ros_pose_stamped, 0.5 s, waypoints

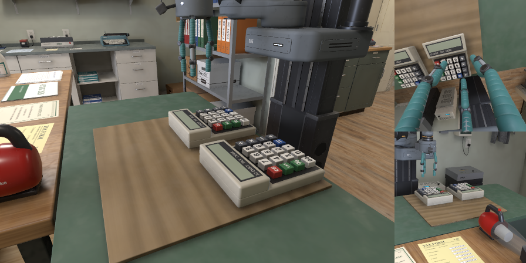R 376 13 190, 0 2 -100, 50 -87 -2, 70. Camera 663 676 328, -37 -83 -43, -91 41 0
pose: {position: {x: 0.3761, y: 0.0130, z: 0.1903}, orientation: {x: -0.966, y: -0.257, z: 0.000, w: 0.008}}
gripper: {position: 0.0697}

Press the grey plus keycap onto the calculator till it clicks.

finished: true
